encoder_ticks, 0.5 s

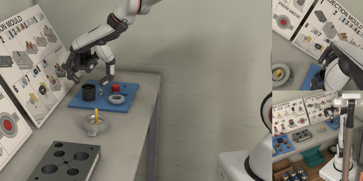R joints 47 5 112 21 37 -56, 505 -359 90, 1 1 -100, 93 -37 1, 35, tips 22 27 163, 22 106 165, 9 62 105, -14 58 93, -31 56 85. Torso joints 364. Camera 578 710 542, -18 -89 -41, -98 19 2
2582,2107,3322,2287,2472,1406,35,22,27,163,22,106,165,9,62,105,-14,58,93,-31,56,85,364

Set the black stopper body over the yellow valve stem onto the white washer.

2592,2159,3278,2172,2390,1651,35,22,27,163,22,106,164,9,62,105,-14,58,94,-30,56,85,364
